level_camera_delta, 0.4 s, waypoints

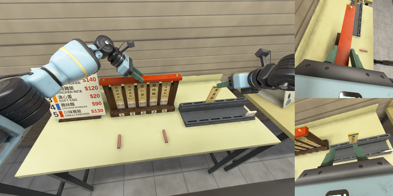R 345 299 390, -8 72 69, 99 0 12, 56. L -31 314 474, 70 71 8, 12 0 -99, 39. Base. Head -7 44. Camera 1365, 0 69 72, 100 0 0

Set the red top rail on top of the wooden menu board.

R500500500 L500503500501500499489 B500500500
